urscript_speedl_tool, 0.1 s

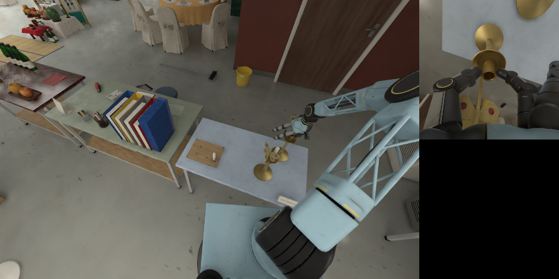R 567 878 675, 0 99 17, -100 -1 3, 31, tips 0 -28 175, 30 122 159, 0 26 177, -30 122 159. Base. Camera 1134, 0 81 59, 100 0 0

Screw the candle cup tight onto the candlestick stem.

speedl(in_tool([0.000, 0.006, -0.002, -0.02, 0.02, -1.38]), a=5)
rq_move(211)
set_thumb([0.000, 0.026, 0.001])
set_index([0.000, 0.000, 0.000])
set_middle([0.000, -0.032, 0.001])
set_ring([0.000, 0.000, 0.000])
set_base([0.000, 0.000, 0.00])
